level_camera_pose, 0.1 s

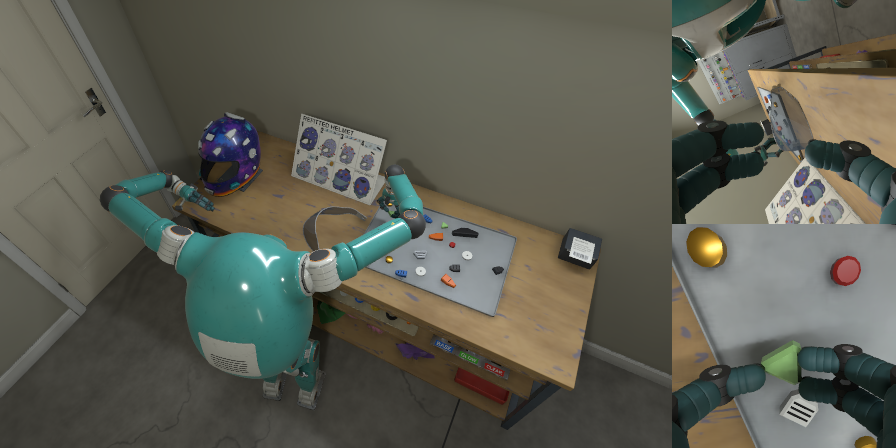R 167 1345 1100, 0 100 0, 78 0 -62, 21, tips 0 -21 129, 12 17 131, -12 17 130. L -565 1263 1087, 84 33 -44, -10 87 48, 27, tips 0 23 130, 12 -21 130, -12 -21 131. Base. Camera 2211, -4 79 62, 100 5 0
R542836525500600500578500438021t500500500i500500500m500500500 L359816522584533456490587548027t500500500i500500500m500500500 B500500500

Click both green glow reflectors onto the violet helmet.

R542833525500600500578500438006t500514492i500489495m500489495 L363812521569551449493575566027t500501500m500500499
